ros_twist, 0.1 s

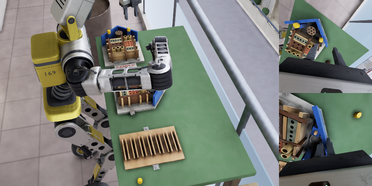R 415 -54 65, 0 0 -100, 84 55 0, 10. L 376 343 172, 1 0 -100, 96 28 1, 49. Base. Camera 72 -1050 1112, 16 65 -74, 97 -25 -2

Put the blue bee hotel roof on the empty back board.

right_twist: {linear: {x: -0.001, y: 0.001, z: -0.003}, angular: {x: 0.00, y: 0.00, z: 0.00}}
right_gripper: {position: 0.020}
left_twist: {linear: {x: 0.052, y: -0.076, z: -0.019}, angular: {x: 0.00, y: 0.00, z: 0.26}}
left_gripper: {position: 0.049}
cmd_vel: {linear: {x: 0.000, y: 0.000}, angular: {z: 0.00}}
